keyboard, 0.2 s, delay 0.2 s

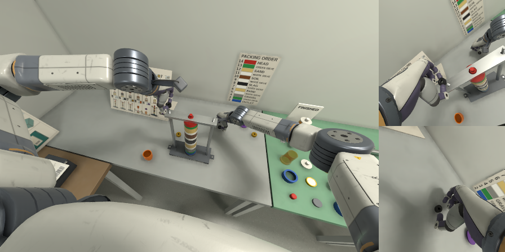R 189 639 515, 0 100 0, -24 0 97, 19, tips 16 23 106, 17 70 107, 6 44 74, -10 40 66, -21 39 60. L -79 345 370, 1 100 2, -25 2 -97, 8, tips 17 -30 106, 18 -61 108, 6 -45 64, -10 -42 58, -22 -41 52. Base. Head 15 51. Camera 654, 0 78 63, 100 0 0

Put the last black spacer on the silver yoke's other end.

R> f3 w1 x6 thumb 0 1 0 index 0 -2 1 L> f6 x4
